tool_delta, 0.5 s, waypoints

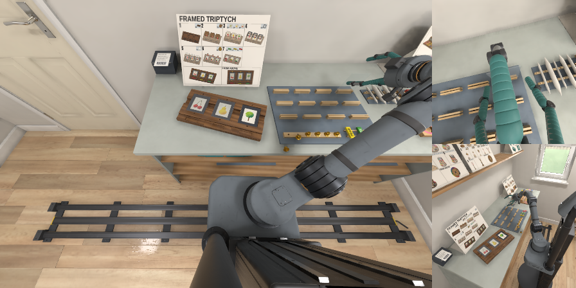R 681 442 592, 1 64 77, 86 -39 32, 113. Base. Camera 564, 0 89 47, 100 0 0

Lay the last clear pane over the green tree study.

R501499540501499501500 B500500500
